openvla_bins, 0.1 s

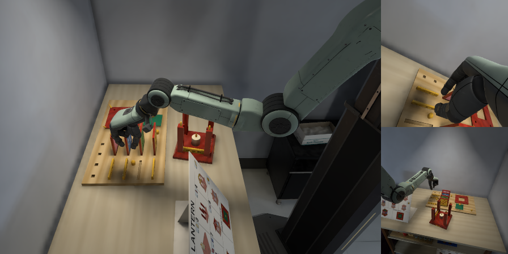R -222 59 933, -5 73 68, -97 -19 12, 10, tips 20 35 149, 21 77 150, 8 52 90, -14 48 80. Base. Camera 846, 3 -75 -66

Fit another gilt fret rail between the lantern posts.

122 133 133 128 122 123 21 128 128 128 128 128 128 128 128 128 128 128 128 128 128 128
